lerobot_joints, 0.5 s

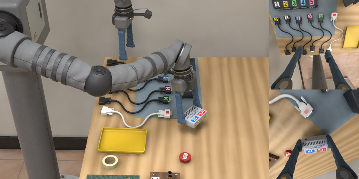R joints 75 21 -81 66 96 -103 114, 682 -159 59, 17 -12 -98, 59 81 0, 89. L joints 101 24 -94 112 -115 105 -138, 434 32 218, 2 0 -100, -20 -98 -1, 84. Camera 615 -1482 1126, -8 81 -59, 100 8 -4
{"right_j1.pos": 74.7, "right_j2.pos": 20.6, "right_j3.pos": -81.5, "right_j4.pos": 66.2, "right_j5.pos": 95.6, "right_j6.pos": -102.7, "right_j7.pos": 113.8, "right_grip.pos": 72, "left_j1.pos": 100.9, "left_j2.pos": 24.1, "left_j3.pos": -93.8, "left_j4.pos": 111.5, "left_j5.pos": -114.8, "left_j6.pos": 105.4, "left_j7.pos": -138.1, "left_grip.pos": 68}

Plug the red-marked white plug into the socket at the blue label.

{"right_j1.pos": 71.2, "right_j2.pos": 29.4, "right_j3.pos": -77.1, "right_j4.pos": 76.9, "right_j5.pos": 94.0, "right_j6.pos": -97.4, "right_j7.pos": 77.2, "right_grip.pos": 64, "left_j1.pos": 96.2, "left_j2.pos": 16.1, "left_j3.pos": -97.0, "left_j4.pos": 100.5, "left_j5.pos": -120.2, "left_j6.pos": 100.2, "left_j7.pos": -134.7, "left_grip.pos": 50}
